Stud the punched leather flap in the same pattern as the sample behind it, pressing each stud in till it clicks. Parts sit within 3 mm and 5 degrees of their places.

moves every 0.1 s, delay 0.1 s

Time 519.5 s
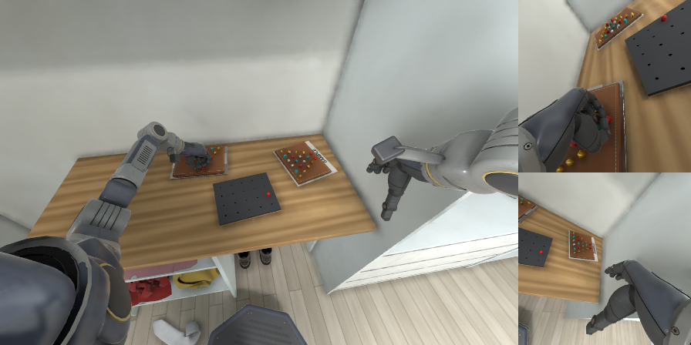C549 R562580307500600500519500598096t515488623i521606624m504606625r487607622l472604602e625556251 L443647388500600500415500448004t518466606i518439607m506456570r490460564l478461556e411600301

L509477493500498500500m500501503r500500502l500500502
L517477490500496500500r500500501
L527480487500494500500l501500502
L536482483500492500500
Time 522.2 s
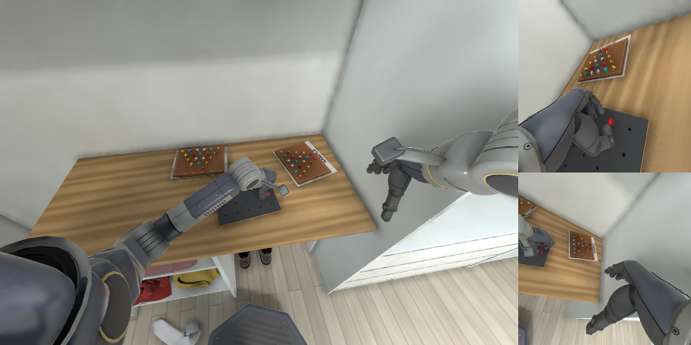C549 R562580307500600500519500598096t515488623i521606624m504606625r487607622l472604602e624557252 L509646355500600500450500413011t518472606i518435608m506457574r490460566l479460559e429617295

hold
hold
hold
L500508498
L500515498t500496500i500504500
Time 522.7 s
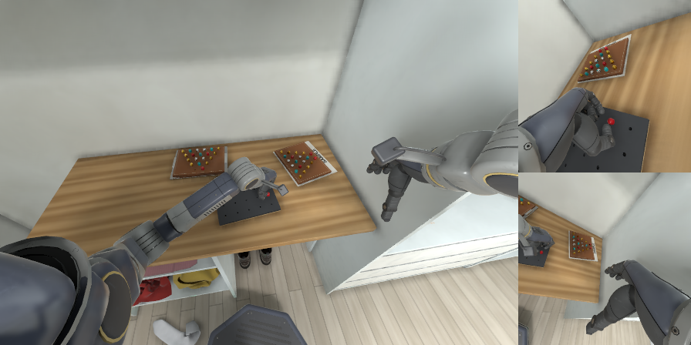C549 R562580307500600500519500598096t515488623i521606624m504606625r487607622l472604602e624557252 L509647355500600500450500413011t518472606i518435608m506457574r490460566l479460559e429617295

L500513499t500495500i500505500
L499508499i501505500
L499504499i501505500
Lt500498500i501505500
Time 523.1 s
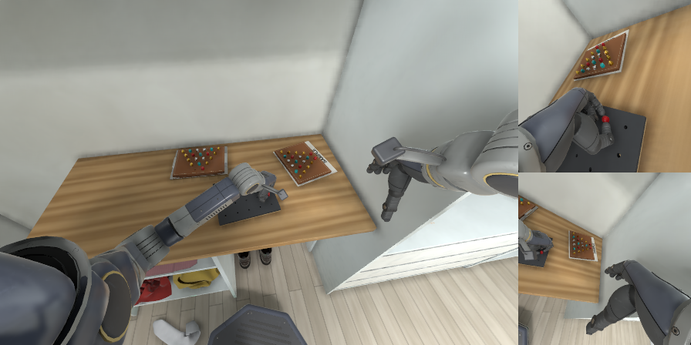C549 R562580307500600500519500598096t515488623i521606624m504606625r487607622l472604602e624557252 L509652355500600500450500413004t518467606i518440607m506457574r490460566l479460559e429619293

Lt500498500i500504500
Lt500500499i500501499
L499497499t501496497i501504497m500500497r500500497l500500498
L499492499500499500500t501491495i501508495
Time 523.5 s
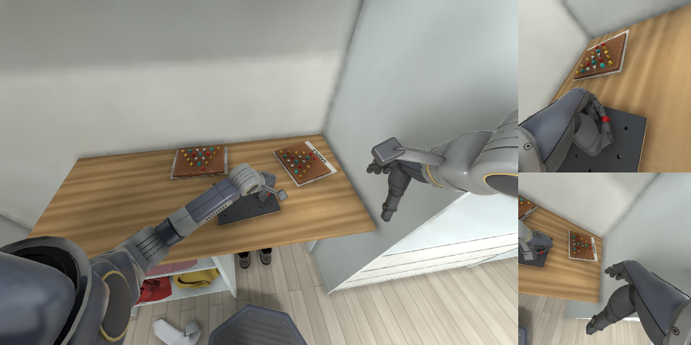C549 R562580307500600500519500598096t515488623i521606624m504606625r487607622l472604602e624557252 L509652355500600500450500413003t517467606i519442607m506457574r490460566l479460559e429619293

L497485500i501508496m500500497r500500497l501500497
L493480501500498500500t501490496i502510496m500500497r500500497
L484477506500496500500m500500497r500500497l501499498e492491508
L474476510500494500500i502510495m500500497r500500497l500500498
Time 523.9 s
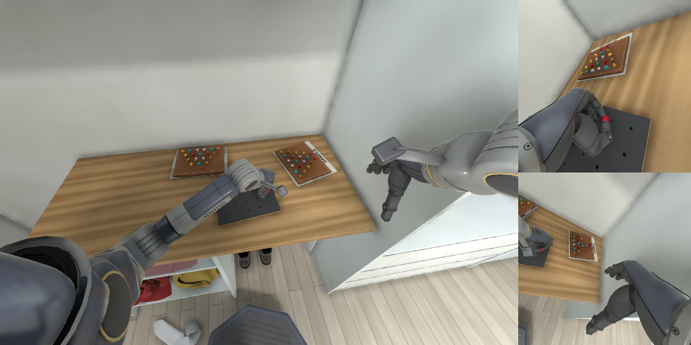C549 R562580307500600500519500598096t515488623i521606624m504606625r487607622l472604602e624557252 L506645355500600500453500412001t518466606i519443608m506457570r490460562l479460556e428617295

L464478514500492500500m500500497r500500497l500500498
L457481516500490500500
L453485518500489500500m500500497r500499497l500499498
L452489519500489500500e484494497
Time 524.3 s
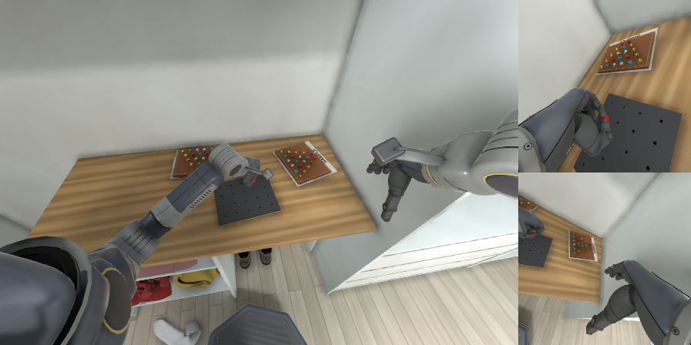C549 R562580307500600500519500598096t515488623i521606624m504606625r487607622l472604602e624557252 L490636363500600500465501406001t518466606i519443608m506457566r490460559l479460553e422615294

L451493519500488501500e484494497
L451495519500488501500m500499498r499499499l500499499e487495496
L451497519500488500500e489496495
L451500519500488500500e490496496
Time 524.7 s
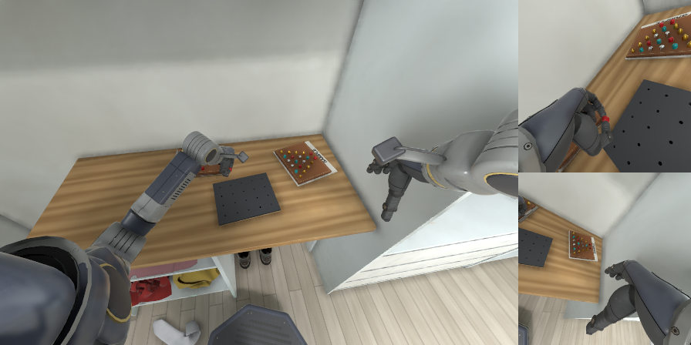C549 R562580307500600500519500598096t515488623i521606624m504606625r487607622l472604602e625557252 L468633372500600500482500402001t518466606i519443608m506456563r490459557l478459552e415613292

L451503519500488500500r500498499l500500499e491496496
L452506519500489500500e492497497
L455511518501489501500e494498497
L460515516501490501500e496499498
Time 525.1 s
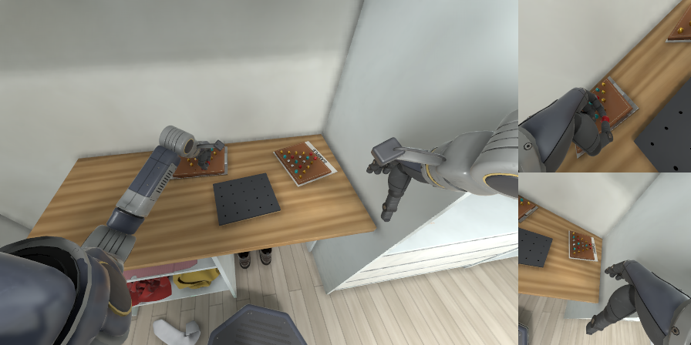C549 R562580307500600500519500598096t515488623i521606624m504606625r487607622l472604602e625557252 L449635380501600500498500400002t518466606i519443608m506456563r490457556l478458551e412612290

L469517512500492500500
L478519507500495500500
L488517503501497501500
L495512501
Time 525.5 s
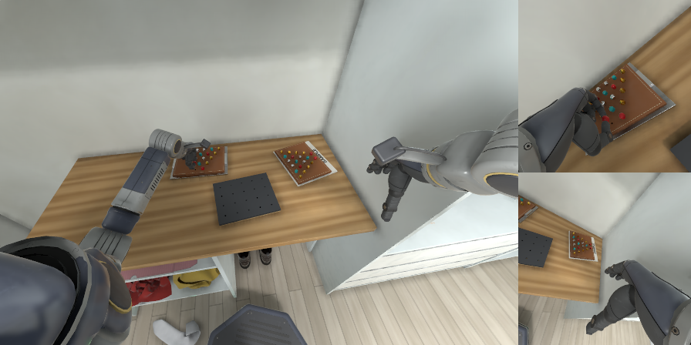C549 R562580307500600500519500598096t515488623i521606624m504606625r487607622l472604602e625557252 L435642386500600499510499401002t518466606i519443608m506456563r490457556l478458551e411612289

L499507500
L500502499500500500500
hold
hold
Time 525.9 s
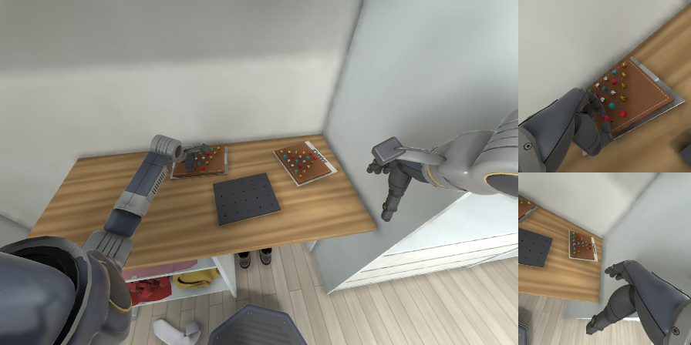C549 R562580307500600500519500598096t515488623i521606624m504606625r487607622l472604602e625557252 L434646387500600500512500401002t518466606i519443608m506456563r490457556l478458551e412613288

hold
hold
hold
L501498499
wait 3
L500504499
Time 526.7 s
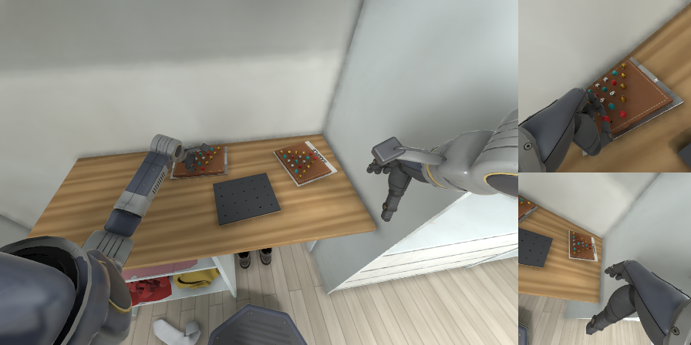C549 R562580307500600500519500598096t515488623i521606624m504606625r487607622l472604602e625557252 L434646387500600500512500401002t518466606i519443608m506456563r490457556l478458551e412613288

L499508499
L499508499
L500506499
L500505499
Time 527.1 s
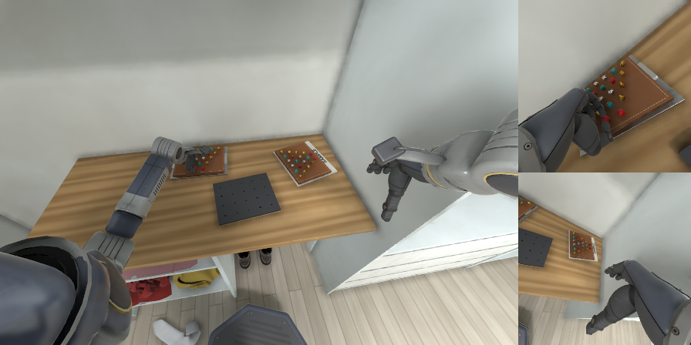C549 R562580307500600500519500598096t515488623i521606624m504606625r487607622l472604602e625557252 L434649387500600500512500401002t518466606i519443608m506456563r490457556l478458551e413614287

L500504499
hold
hold
hold
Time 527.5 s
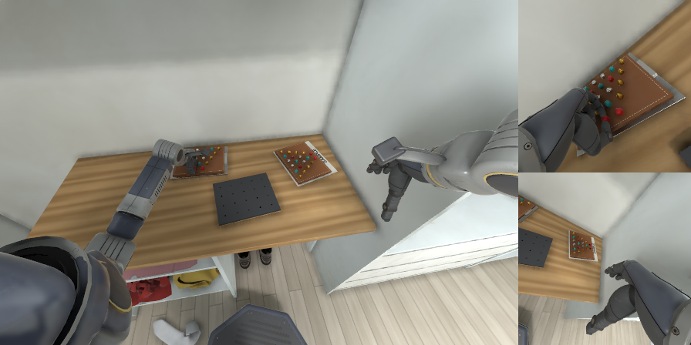C549 R562580307500600500519500598096t515488623i521606624m504606625r487607622l472604602e625557252 L434651387500600500512500401002t518466606i519443608m506456563r490457556l478458551e413615287

Lt501495498i501506497
Lt500501500i500501500
Lt500502500i500499500
Lt500503500i500497500
hold
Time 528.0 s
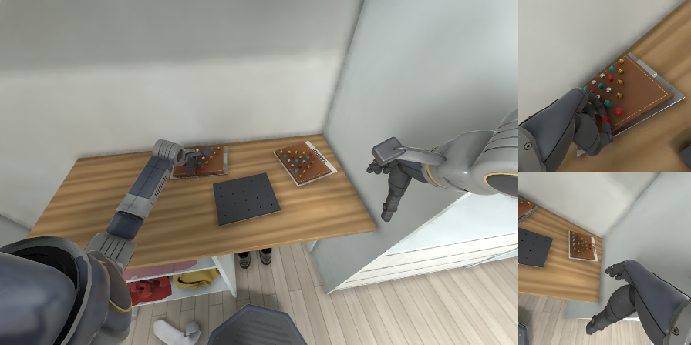C549 R562580307500600500519500598096t515488623i521606624m504606625r487607622l472604602e625557252 L434651387500600500512500401004t518468606i519442608m506456563r490457556l478458551e413615287

Lt500501500
L500497499t500499500i499498500m500501503r500501502l500501501
L500493499m500501506r500503504l501502505
L500490499t500495500i500505500m500501511r500503510l501502509
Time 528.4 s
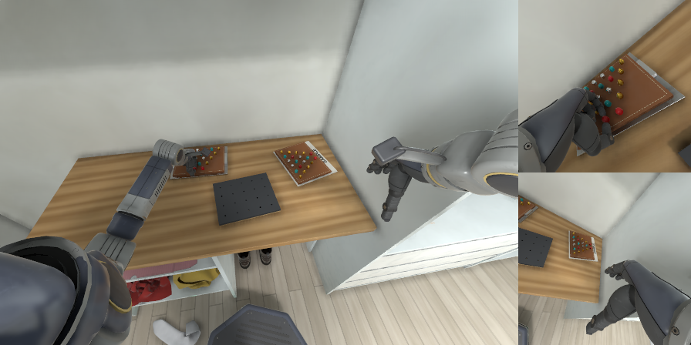C549 R562580307500600500519500598096t515488623i521606624m504606625r487607622l472604602e625557252 L434650387500600500512500401006t518469606i519440608m506456563r490457556l478459551e413615287

L501491499t500495500i500505500
L501494499i501505500r500500505
Lt500498500i501505500
Li501505500
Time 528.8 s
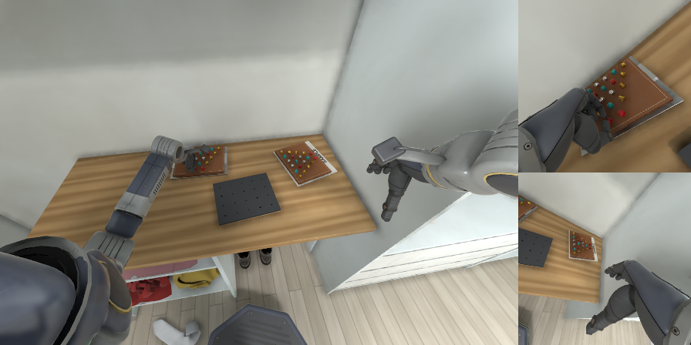C549 R562580307500600500519500598096t515488623i521606624m504606625r487607622l472604602e625557252 L434647387500600500512500401000t518464606i519444608m506457574r490460566l479461560e413614288

L500500499t500498500
L500501499t500497500i500502499
L500503498t500496500
L500505498t500496500
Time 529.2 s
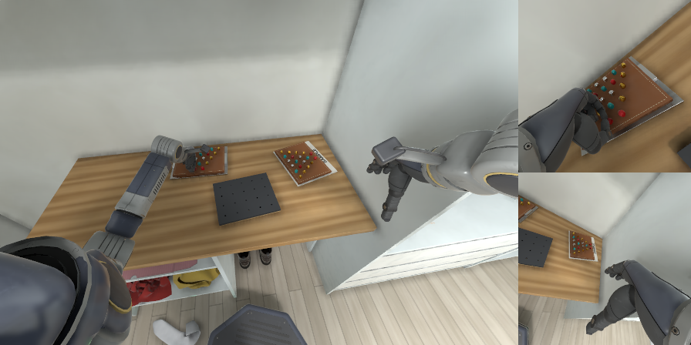C549 R562580307500600500519500598096t515488623i521606624m504606625r487607622l472604602e625557252 L434647387500600500512500401000t518462607i520448608m506457574r490460566l479461560e413614288

L499508498t500498498i500503498
L499512498t501493496i501508496m500500498r500500498l500500498e500501497
L499517497t503481487i504518487m500500497r500500497e500502496
L499521496t505472478i506525478m500500497r500500497l501500497
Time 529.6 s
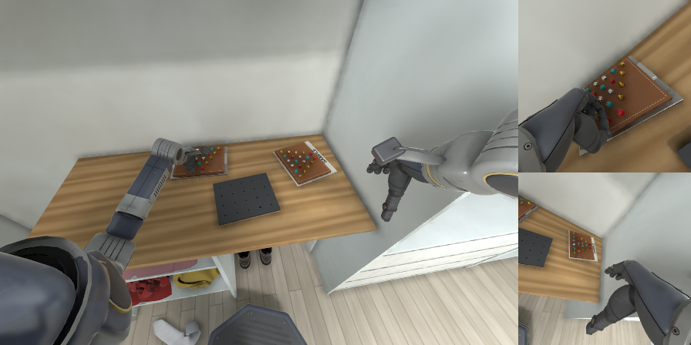C549 R562580308500600500519500598096t515488623i521606624m504606625r487607622l472604602e624557253 L434649387500600502511502401000t517460605i519449606m506457573r490460565l478461559e412615287

L498525495t506471477i507526477m500500497r500500497
L498527495m500500497r500500497l501499498
L498527495i506527479m500500497r500500497l501500498
Lt505473480m500500497r500500497l500500498
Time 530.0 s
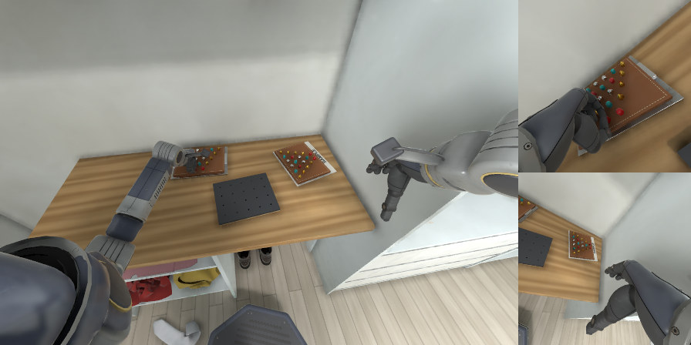C548 R562580308499600501519499598096t515488623i521606624m504606625r487607622l472604602e624557254 L433650388500600504511504401000t518458603i520447604m507457569r490460561l479460556e412616288

Li506528480m500500497l500500498
Lm500500497r500499497l500500498
L499520497t505476483i506525483m500500499r500499499
L499510498t502489495i502512495m500500502r500500502l500500502
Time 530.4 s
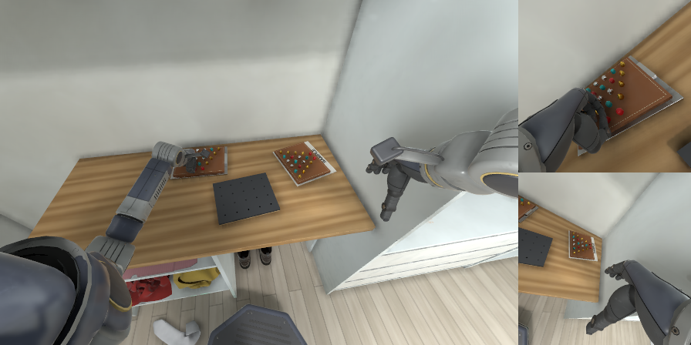C548 R562580308499600501519500598096t515488623i521606624m504606625r487607622l472604602e624557254 L433650388500600504511504401000t518458602i520447604m507457566r490460558l479460553e412616288

L500501499t501506503i499494502m500500503r500501504l500501506
L500494500t500514503i498487503m500500507r500500507
L499487497r499499504
L496483490m500500505r500499503l500500502
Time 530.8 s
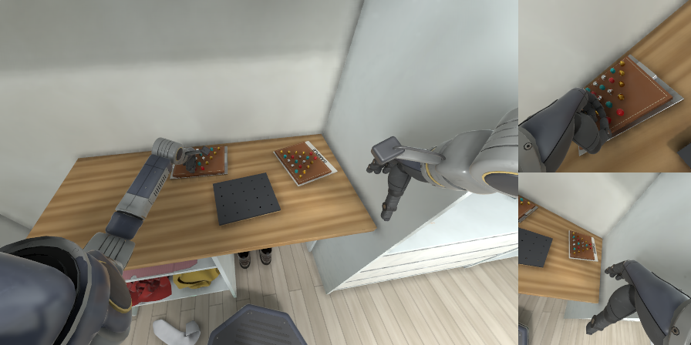C549 R562580308500600500519500598096t515488623i521606624m504606625r487607622l472604602e625557251 L434648386500600500512500401004t518467606i518439607m507457571r490460564l479461558e412614287

L493485483r500500502
L491489478e493504484
L491495480
L493501486
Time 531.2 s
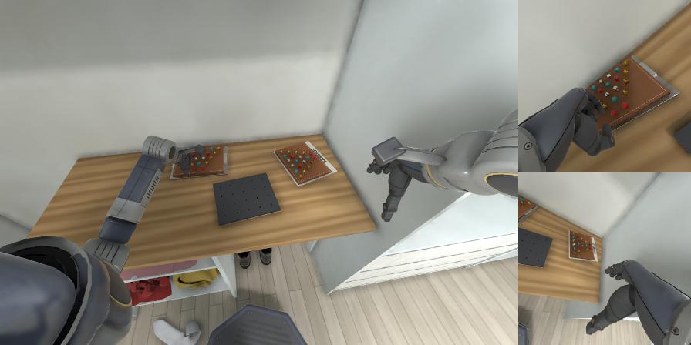C549 R562580307500600500519500598096t515488623i521606624m504606625r487607622l472604602e625557252 L431642379500600501512501401011t518472606i518435608m507457574r490460566l478461560e410616282

L496503492
hold
hold
hold
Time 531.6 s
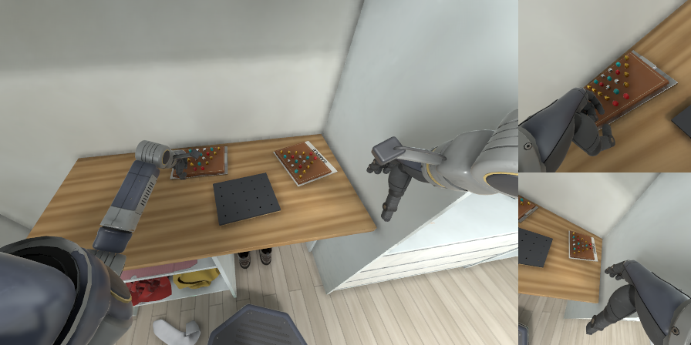C549 R562580307500600500519500598096t515488623i521606624m504606625r487607622l472604602e625557252 L429643377500600500512500401011t518472606i518435608m507457574r490460566l478461560e410617279

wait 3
L500500499
hold
L500501498
hold
L500499499
hold
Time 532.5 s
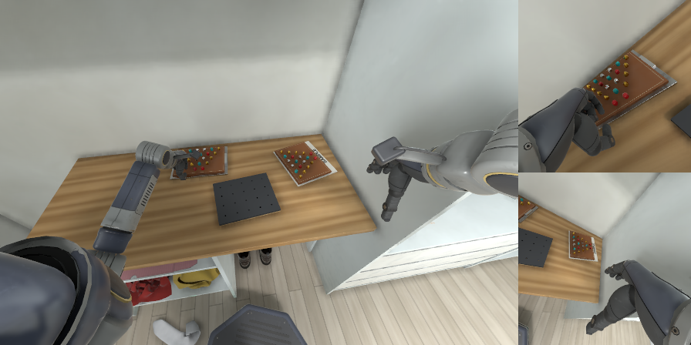C549 R562580307500600500519500598096t515488623i521606624m504606625r487607622l472604602e625557252 L429643376500600500512500401011t518472606i518435608m507457574r490460566l478461560e410617279

L500498499t499504500i499495500
L501491495t498512502i498487500
L502482489t498513502i498487501
L503475481
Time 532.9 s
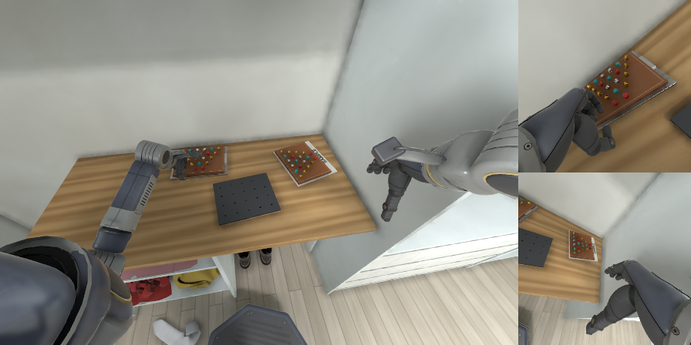C549 R562580307500600500519500598096t515488623i521606624m504606625r487607622l472604602e625557252 L430640375500600500512500401023t516480608i516426608m507457574r490460566l478461560e410617279

L504471474
L506467466e494499491
L507465461e493498491
L507466459e494499493
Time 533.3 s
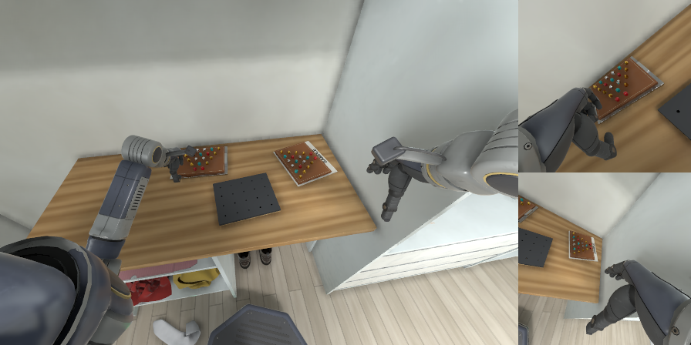C549 R562580307500600500519500598096t515488623i521606624m504606625r487607622l472604602e625557252 L432627363500600501512501401032t515486608i516421609m507457574r490460566l478461560e408617275

L507469460e495498495
L507474466e495496498
L505479472e495496501
L504485479e496497502
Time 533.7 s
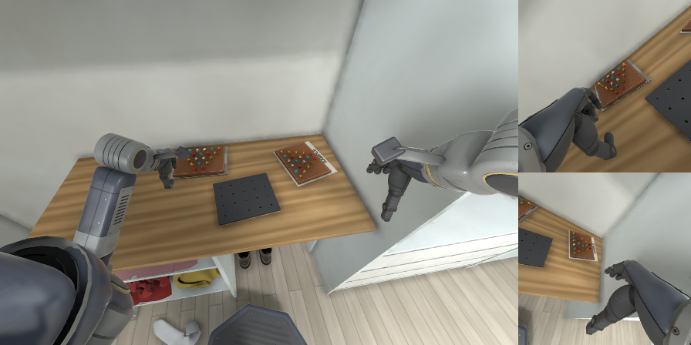C549 R562580308500600500519500598096t515488623i521606624m504606625r487607622l472604602e625557252 L434616349500600501512501401032t515486608i516421609m507457574r490460566l478461560e406617273

L502490487e497497502
L501495493e498498502
hold
hold
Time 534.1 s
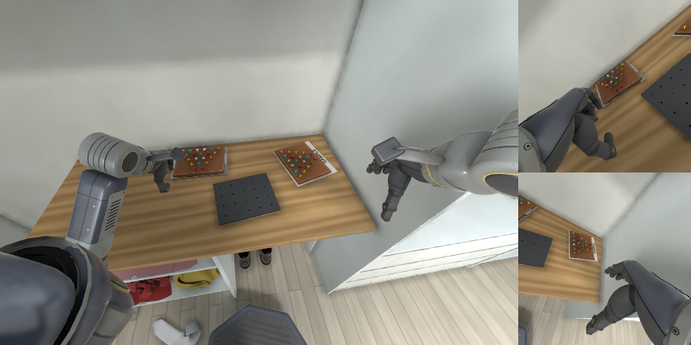C549 R562580308500600500519500598096t515488623i521606624m504606625r487607622l472604602e625557252 L435611342500600500512500401032t515486608i516421609m507457574r490460566l478461560e405616273

hold
hold
hold
hold
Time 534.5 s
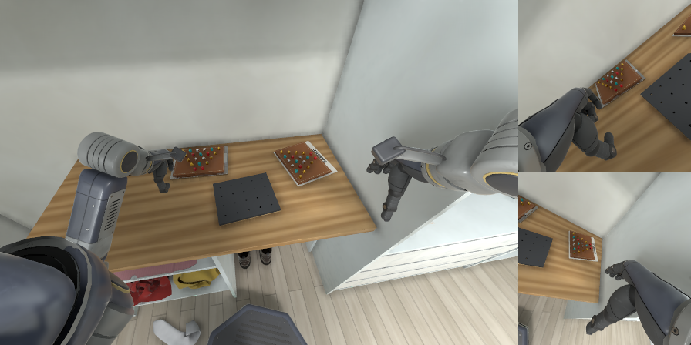C549 R562580308500600500519500598096t515488623i521606624m504606625r487607622l472604602e625557252 L435611342500600500512500401032t515486608i516421609m507457574r490460566l478461560e405616273

hold
hold
hold
hold
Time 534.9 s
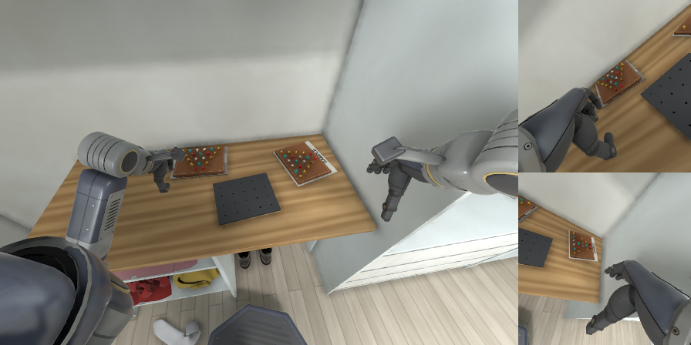C549 R562580308500600500519500598096t515488623i521606624m504606625r487607622l472604602e625557252 L435611342500600500512500401032t515486608i516421609m507457574r490460566l478461560e405616273

done
